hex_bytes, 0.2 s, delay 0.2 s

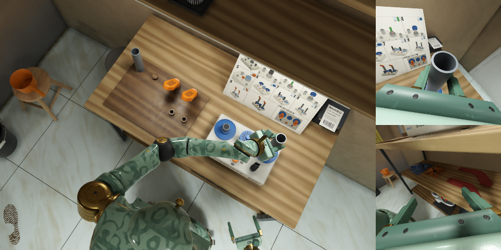R 254 1564 17, -20 37 90, 97 -5 24, 110. L 360 1225 318, 80 52 30, 35 0 -93, 40. Base. Camera 2266, 0 95 30, 100 0 0

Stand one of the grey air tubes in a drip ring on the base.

8008008008008008000007D1809810800800800FFF800800800
